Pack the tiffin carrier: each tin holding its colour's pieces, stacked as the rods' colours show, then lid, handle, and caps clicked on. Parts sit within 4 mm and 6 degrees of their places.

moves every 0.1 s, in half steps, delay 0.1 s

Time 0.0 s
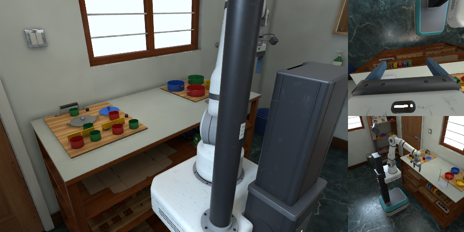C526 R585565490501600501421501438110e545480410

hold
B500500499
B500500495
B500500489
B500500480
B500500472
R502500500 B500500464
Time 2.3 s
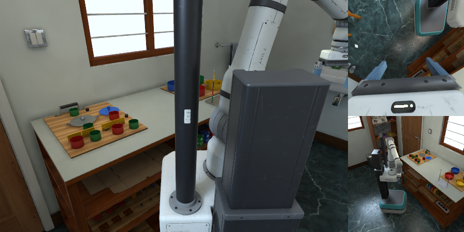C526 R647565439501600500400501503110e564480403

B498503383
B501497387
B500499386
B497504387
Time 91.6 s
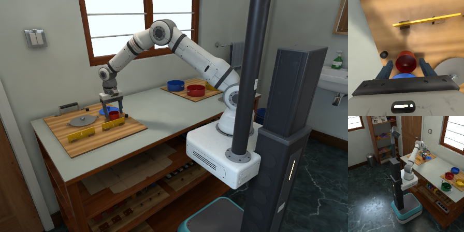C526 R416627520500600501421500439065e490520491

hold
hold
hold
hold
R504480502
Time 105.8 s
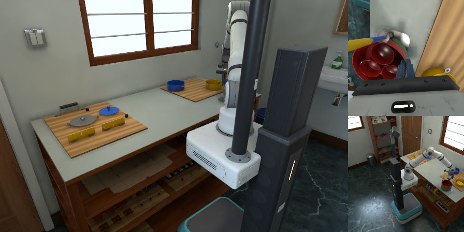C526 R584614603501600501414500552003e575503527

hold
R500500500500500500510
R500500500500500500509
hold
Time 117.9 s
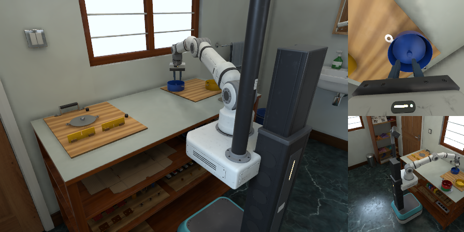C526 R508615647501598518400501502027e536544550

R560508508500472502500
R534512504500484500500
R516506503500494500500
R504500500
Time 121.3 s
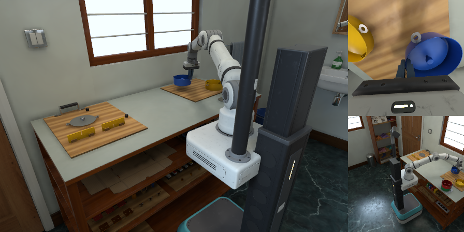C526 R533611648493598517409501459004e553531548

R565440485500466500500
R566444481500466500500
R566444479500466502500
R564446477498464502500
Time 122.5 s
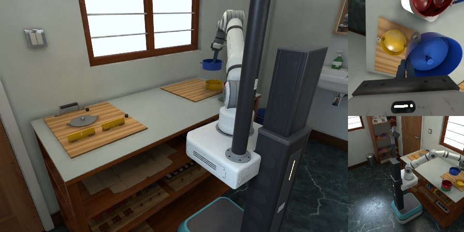C526 R571579632485598508462501408004e573512536

R554456454498464500500
R554460452498464500500
R554464450500466500500
R550468448500466500500
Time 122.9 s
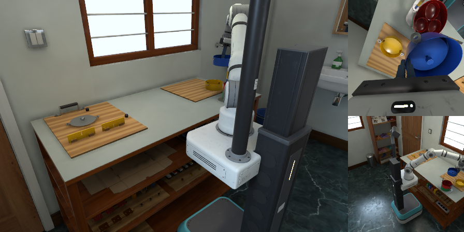C526 R583571623484599503488501401004e578506530

R542478451498468500500
R535490458498474500500
R524506472498482500500
R515514481498490500500
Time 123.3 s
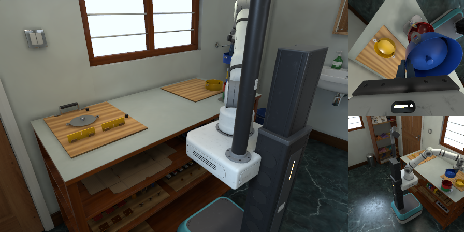C526 R593567612483599500513502401004e582500522

R507510490
hold
R500496498498500500500
hold
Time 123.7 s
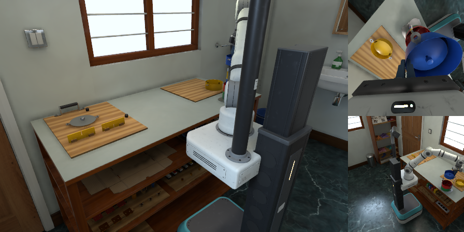C526 R595569611484599499515502401004e582500522

R500500500
R500512500498500500500
R500526498
R500538498
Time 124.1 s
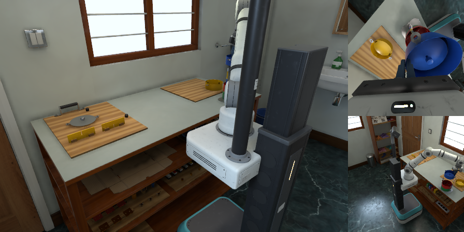C526 R595570611484599499516501401004e582500522

R500540498496500500500
R500538498
R500534498
R500526498
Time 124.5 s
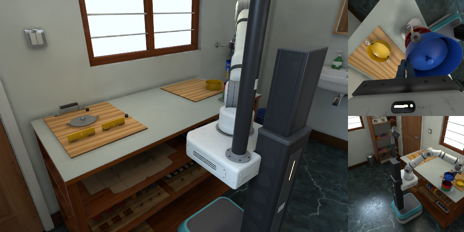C526 R595578611484599497516500401004e583502524

R500516498
hold
R500500498
hold
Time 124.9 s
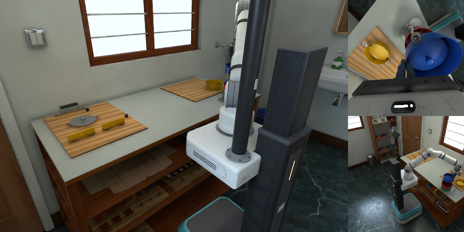C526 R595583611484599497516500401004e583503525

hold
R500512500
R500526500
R500536500
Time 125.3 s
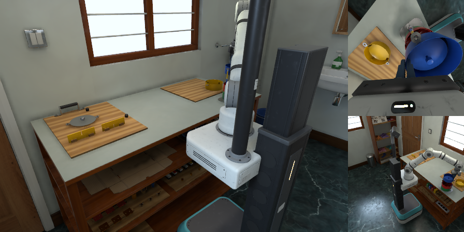C526 R595585611484599497516500401004e583503525

R500538500
R500542498
R500542498
R500538498
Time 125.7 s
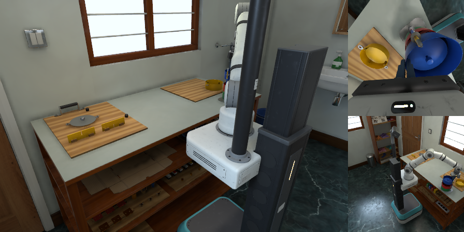C526 R595595611484599497516500401004e584505528

R500536498
R500528500
R500518500
R500506498
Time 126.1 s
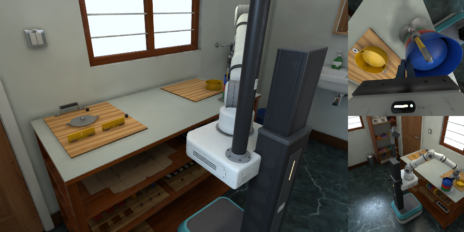C526 R595601611483599497516500401004e584507529

hold
hold
hold
R500502498500502500510
R500502498500502500508
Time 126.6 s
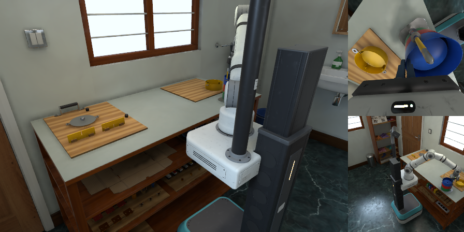C526 R595601611484599498516500401004e584507529

R500502500500500500500
hold
R500488500
R500466500
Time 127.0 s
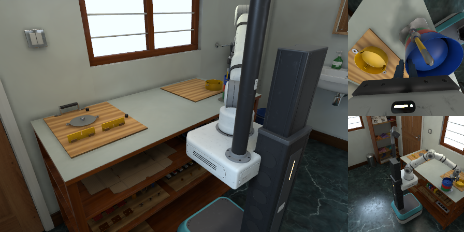C526 R595602611484599498515500401012e584507529

R496452496500502500500
R487454491500504500500
R466466477500512500508
R439480459500522498500
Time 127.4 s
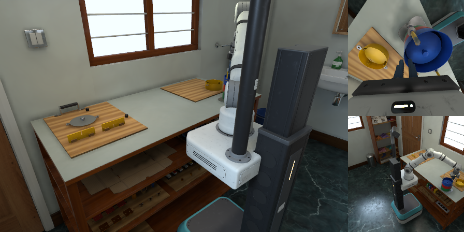C526 R593593609484599498513501401012e583504526

R416492442500530496500
R403498431498536496500
R397502428498538498500
R395504428498538498500
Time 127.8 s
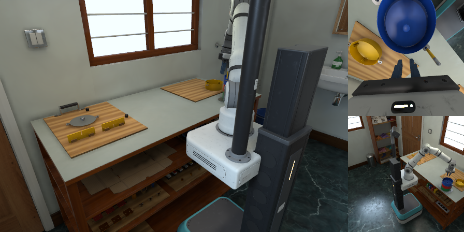C526 R575592597486599502490500401020e574494515

R393506426498538498500
R395506426498540498500
R395508426498540498500
R395508426498538498500
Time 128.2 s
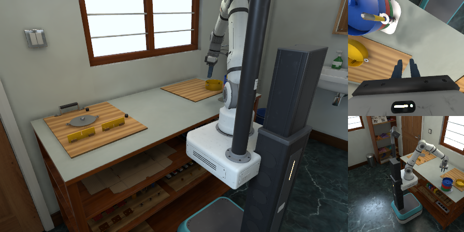C526 R549593579489599505459500409020e563485499

R395508426498538498500
R395508426498540500500
R397510428498540500500
R395512428498538498500
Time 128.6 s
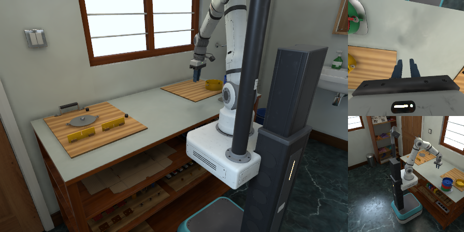C526 R530595565492599507437500422020e558483491

R395512428498538498500
R395512426496538500500
R395512426496540500500
R395512428498540500500
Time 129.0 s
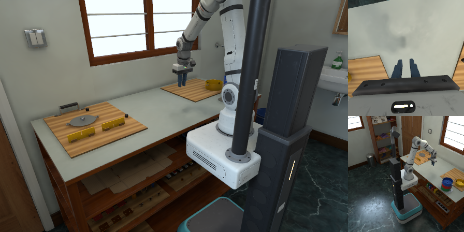C526 R508598550495600508418500442020e552482485

R393512428498538500500
R393514428496538500500
R393514428496540500500
R393514428496540500500
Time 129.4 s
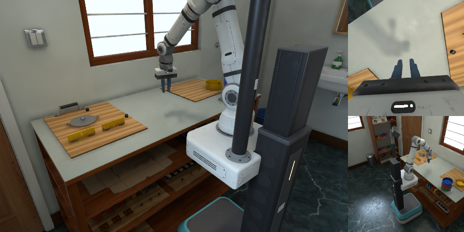C526 R485601534498600507405500468020e542483483

R393514426498538502500
R393516428498538502500
R393516428496540502500
R393516428496540502500
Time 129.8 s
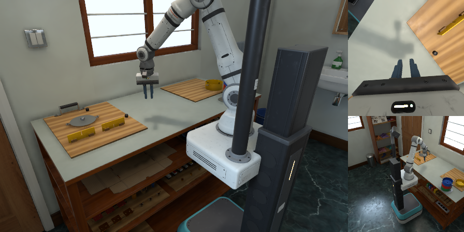C526 R463604518500600506400500496020e529487481

R393516428496538502500
R391518426498538502500
R391518428498540500500
R391518428498540502500
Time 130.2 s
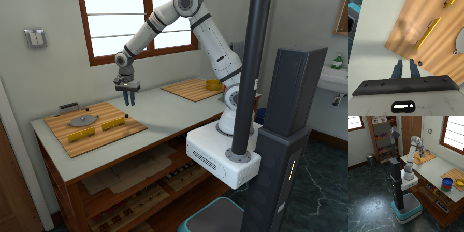C526 R438608500501600504404500528020e510496477

R393520428498538502500
R393520428498538502500
R393522428498538504500
R393522428498538504500
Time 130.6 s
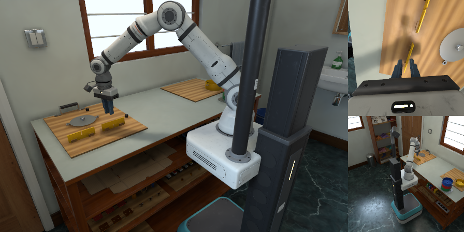C526 R418611486501600503414499550020e499505473

R397524430498538504500
R403526435498536502500
R422526446498528502500
R446522464498518502500
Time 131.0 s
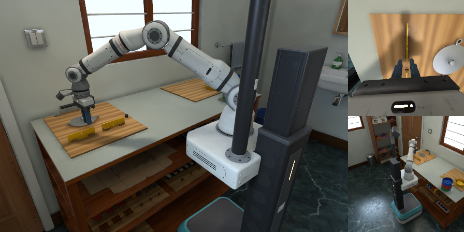C526 R397616472500600501430499571020e484520467

R469516482500512502500
R486508493
hold
hold
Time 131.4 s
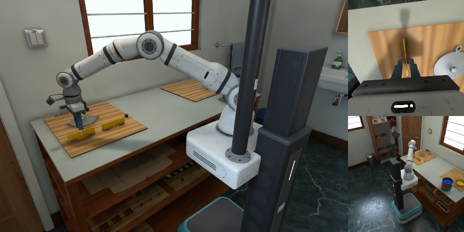C526 R391619468500600501435499576020e479529464

hold
hold
R502520500
R504540500
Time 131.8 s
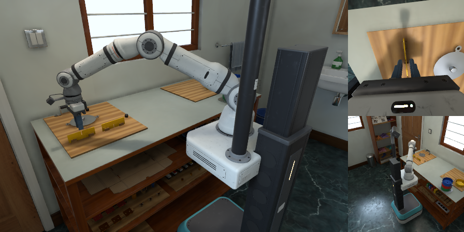C526 R391619468499600501435499576020e479529464

R504546500
R502536500
R500520500
R500508500
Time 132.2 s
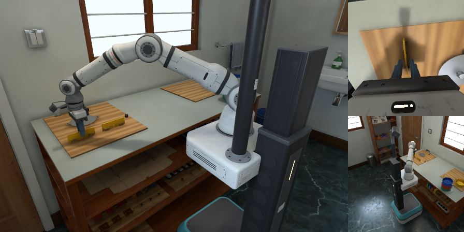C526 R392628468499600501435499576020e477532464

hold
R500498500500498502480
hold
R500500500
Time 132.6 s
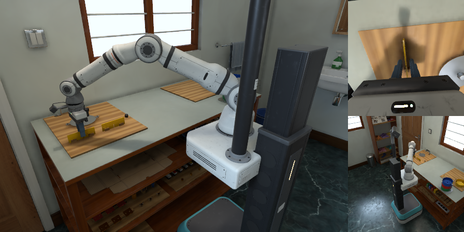C526 R392628468498600501435498576020e477532464

hold
hold
hold
hold
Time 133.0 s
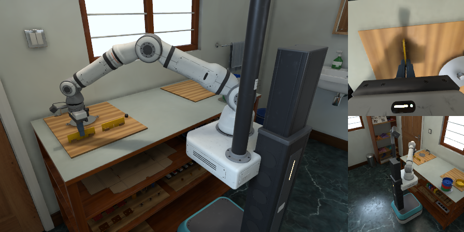C526 R392628468498600501435498576003e477532464

hold
R500486500
R502468500
R506448504
R515438513
R538432535
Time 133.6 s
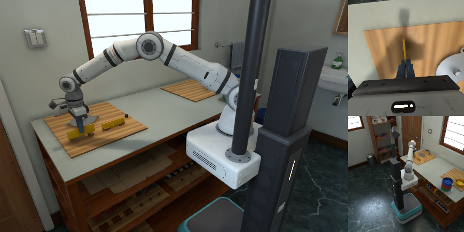C526 R392623468498600501435498576003e479529464

R560434559
R577442576
R584456582
R588466585
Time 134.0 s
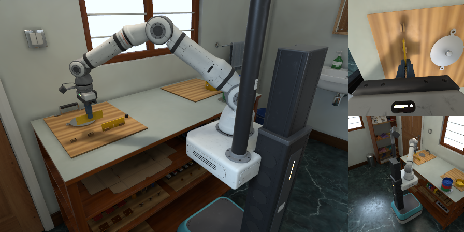C526 R403609479498600501435498576003e489514469

R590474587500500498500
R592478589
R592482589
R592486587
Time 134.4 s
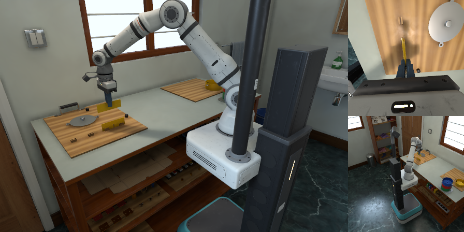C526 R422603498498600501435499576003e503502477

R590488587
R590490589
R592492589
R592494589500502498500
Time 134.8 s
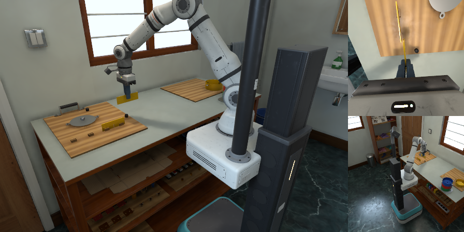C526 R441601517498600501434499575003e515495484

R592494589
R592496589
R592498589
R590498589
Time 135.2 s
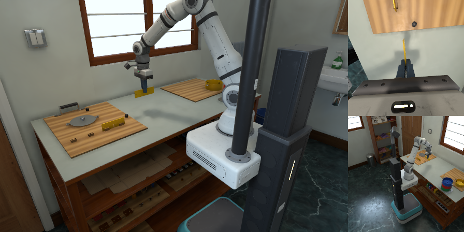C526 R461600536499600500435499576003e525491490

R590500589
R592502589
R592502589
R590502589
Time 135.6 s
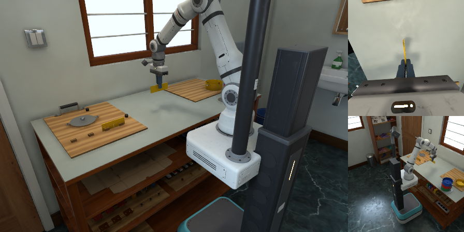C526 R480600555499600501435499576003e533491497

R590502589
R590504589
R592506589
R592506589
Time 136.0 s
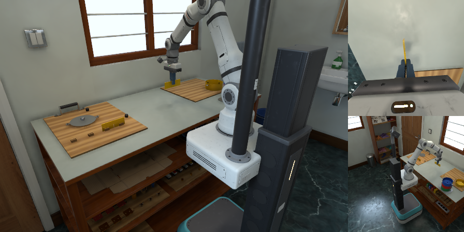C526 R500601574499600501435499576003e540493506

R590506589
R590508591
R590508591
R592508589
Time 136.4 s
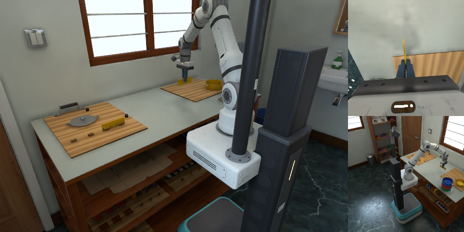C526 R519602593500600501435499576003e546498517

R592510589
R590512589
R590512589
R590512589
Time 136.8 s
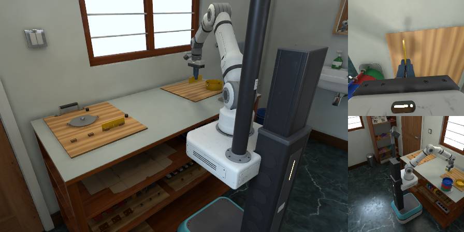C526 R538604612500600501435499576003e554506530

R592514589
R590516589
R590518587
R582520582
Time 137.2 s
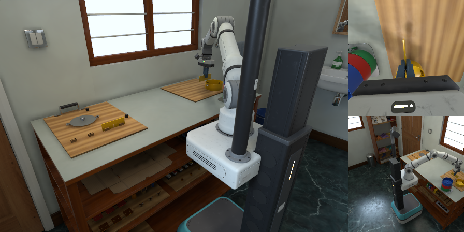C526 R558607631500600501435500576003e563521543

R573520574
R554520554
R536518535
R517510517
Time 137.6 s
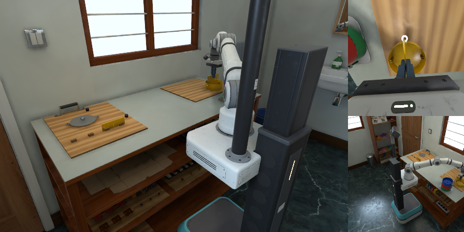C526 R573612646500600500435500576003e570542554

hold
hold
hold
hold
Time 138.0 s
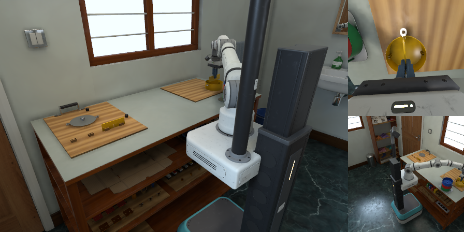C526 R575613649500600501435499576003e571547556

R500510498
R500522498
R500528500
R500526500
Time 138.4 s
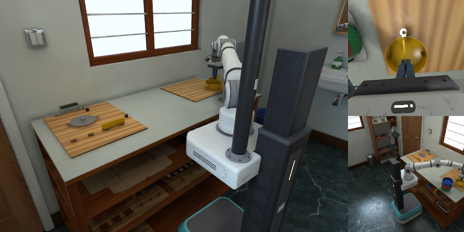C526 R575615648500600501435499576003e571547556

R500520500
R500514500
hold
hold
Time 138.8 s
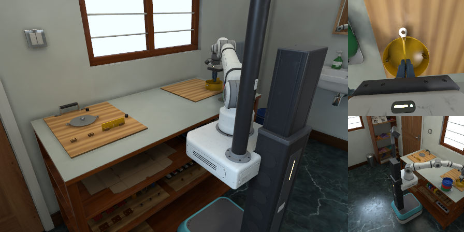C526 R575620649500600501435499576003e571548556

hold
R500508500
R500518500
R500526498
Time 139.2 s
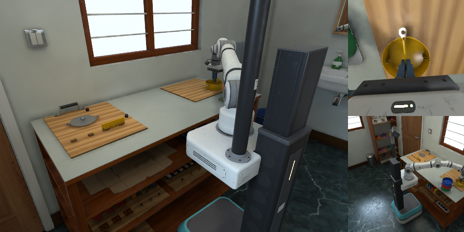C526 R575621649500600501435499576003e571549556

R500524500
R500522500
R500522500
R500514498
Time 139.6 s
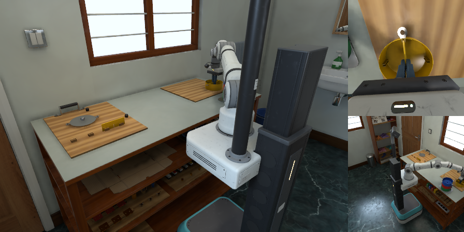C526 R575627649500600501435499576003e571551557

hold
hold
R502502500500498500511
hold
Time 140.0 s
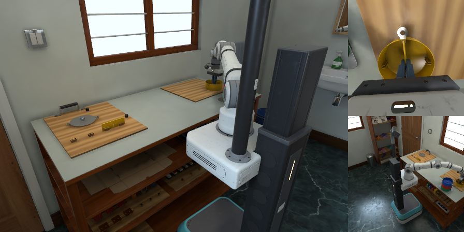C526 R575628648500600501435499576003e571551557

hold
hold
R500494500
R500478500
